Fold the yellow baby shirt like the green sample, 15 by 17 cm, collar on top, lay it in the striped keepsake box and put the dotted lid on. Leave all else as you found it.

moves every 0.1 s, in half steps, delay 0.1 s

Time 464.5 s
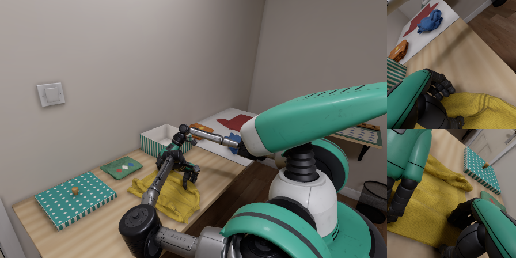C523 R474654469500600499422499437043t515518624i521576625m504575625r488576622l472578609e568610456 L501654442501600500444501417045t515483624i521423625m504423625r487423621l473421609e472607341

R500500500502500500500
hold
L500500500
Rt500503500i500498500m500498500r500497500l500497500 Lt500497500i500502500m500502500r500503500l500502500
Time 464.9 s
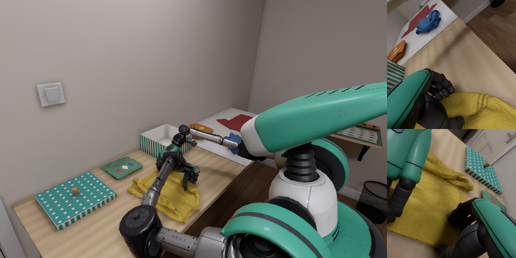C523 R474655469500600500422500437043t515518624i521576625m504575625r488576622l472578609e568611456 L501654442501600500443501418045t515483624i521423625m504423625r487423621l473421609e472608341

Rt500505500i500495500m500495500r500495500l500494500 Lt500495500i500504500m500505500r500505500l500505500
Rt500505500r500495500 Li500504500r500505500
Rt500504500i500496500m500495500r500495500l500495500 Lt500496500i500504500m500505500r500505500l500505500
Rt500504500i500496500m500495500r500495500l500495500 Lt500496500i500504500m500504500r500505500l500505500
Rt500504500i500496500m500495500r500495500l500495500 Lt500496500i500504500m500504500r500505500l500505500
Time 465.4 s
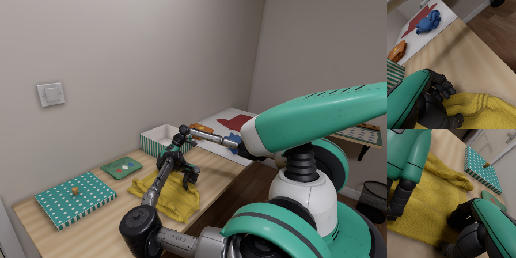C523 R474655469500600500422500437033t515523624i521571625m504570625r488571622l472572609e568611456 L501654442501600500443501418036t515479624i521427625m504428625r488428621l473426609e472608341

Rt500504500i500496500m500495500r500495500l500495500 Lt500496500i500504500m500504500r500505500l500505500
Rt500504500i500496500m500495500r500495500l500495500 Lt500496500i500504500m500504500r500505500l500505500
Rt500504500i500496500m500495500r500495500l500495500 Lt499496500i500504500m500504500r500505500l500505500
Rt500504500i500496500m500495500r500494500l500495500 Lt499496500i500504500m500504500r500505500l500505500
